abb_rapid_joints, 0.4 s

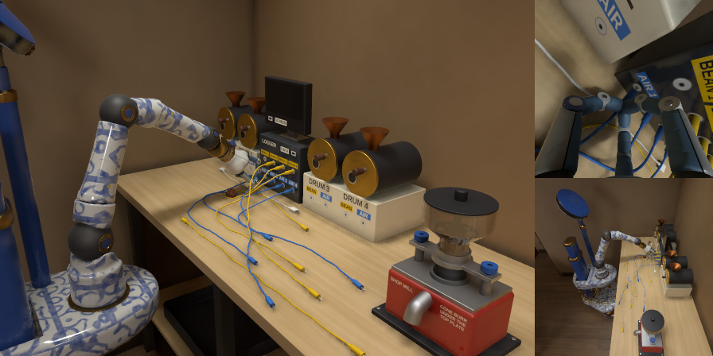R joints -29 18 -14 102 -26 17 102, 657 134 41, 72 1 -70, 32 -89 32, 1, tips 0 -10 133, 5 3 130, -9 6 133. Torso joints 277. Base. Camera -171 -1165 599, 52 78 -34, 83 -56 -1
MoveAbsJ [-28.7,18.4,-13.7,102.1,-26.4,17.1,102.5], vmax, fine, tool0;
g_MoveTo 0.9;
Set_thumb [0.0,-9.8,133.1];
Set_index [4.6,2.7,130.2];
Set_middle [-8.5,5.7,133.4];
Set_torso [277.1];
Set_base [0.0,0.0,0.0];

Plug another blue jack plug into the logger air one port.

MoveAbsJ [-27.2,19.9,-12.5,99.9,-25.2,17.6,101.0], vmax, fine, tool0;
Set_thumb [0.0,4.2,122.6];
Set_index [-9.4,-5.3,118.2];
Set_middle [9.4,-5.3,116.9];
Set_base [0.1,0.0,0.0];
